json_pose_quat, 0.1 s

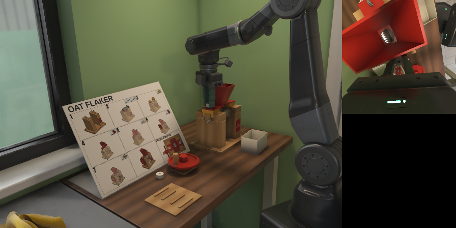R 508 80 186, 0 0 -100, -100 -5 0, 24. Base. Camera -449 699 503, 86 -41 -30, -44 -90 -5
{"arm": {"position": [0.508, 0.080, 0.186], "rotation": [0.000, 0.724, -0.690, -0.002], "gripper": 0.024}, "base": [0.000, 0.000, 0.000]}

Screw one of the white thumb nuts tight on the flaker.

{"arm": {"rotation": [0.004, 0.539, -0.842, 0.001], "gripper": 0.000}}
